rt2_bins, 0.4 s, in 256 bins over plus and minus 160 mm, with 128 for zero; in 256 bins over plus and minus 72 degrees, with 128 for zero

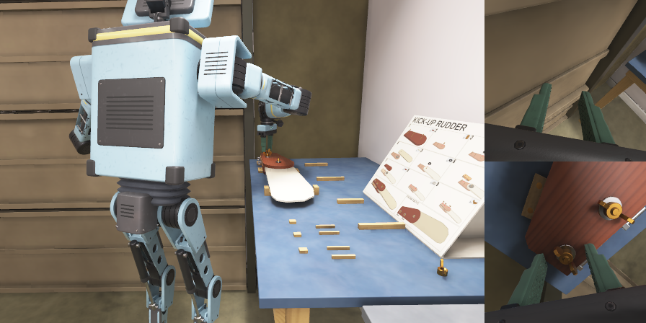R 540 -214 74, 0 1 -100, -97 26 0, 48. L 451 215 168, 75 -35 -57, -42 -91 0, 35. Base. Camera -860 -624 348, 91 35 -23, 36 -93 -2

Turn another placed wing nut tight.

0 128 128 127 127 127 213 144 128 128 128 128 128 128 174 128 128 128
